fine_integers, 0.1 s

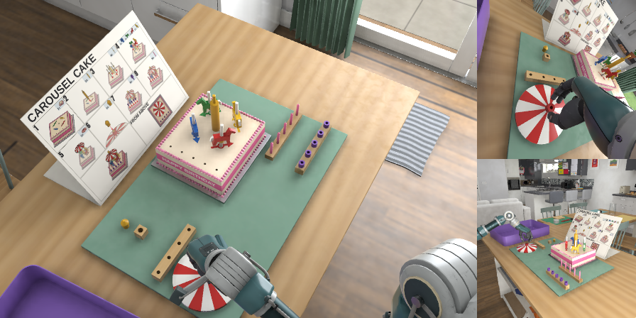R 283 -506 76, 0 0 -100, 0 -100 0, 26, tips 15 26 124, 24 67 126, 6 68 126, -9 40 66, -21 39 59. Base. Camera 428 -89 1143, -28 -49 -82, -87 49 0
28290,-50587,7632,31402,-11,-65,2649,1486,2617,12442,2404,6747,12562,650,6786,12577,-945,4007,6596,-2100,3873,5923,0,0,0

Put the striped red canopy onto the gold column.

28297,-50629,7461,31412,-1,-42,3414,1493,2200,12437,2404,7113,12563,648,7148,12579,-951,4008,6612,-2076,3876,5924,-18,-11,1
